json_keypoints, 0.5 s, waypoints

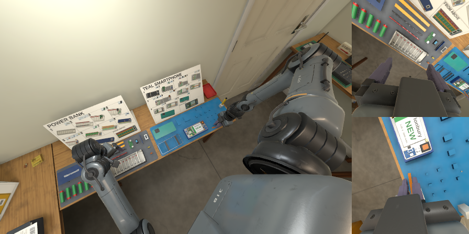R 167 -479 38, 18 26 -95, 82 -57 0, 14. L 495 86 221, 0 0 -100, 0 -100 0, 94. Base. Head -52 66. Camera 196 -47 901, 25 -32 -91, -79 -62 0
{"right": {"points": [144.6, -510.6, 151.5, 152.9, -469.4, 37.9, 180.4, -488.5, 37.9]}, "left": {"points": [494.8, 86.2, 341.1, 494.7, 29.0, 221.2, 494.7, 143.0, 221.0]}, "base": [0.0, 0.0, 0.000], "head": [-0.906, 1.152]}

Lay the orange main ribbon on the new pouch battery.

{"right": {"points": [137.3, -516.0, 142.0, 147.5, -473.2, 29.1, 174.8, -492.8, 29.2]}, "left": {"points": [495.4, 86.7, 341.3, 495.3, 29.7, 221.3, 495.3, 143.7, 221.3]}, "base": [0.0, -0.1, 0.000]}
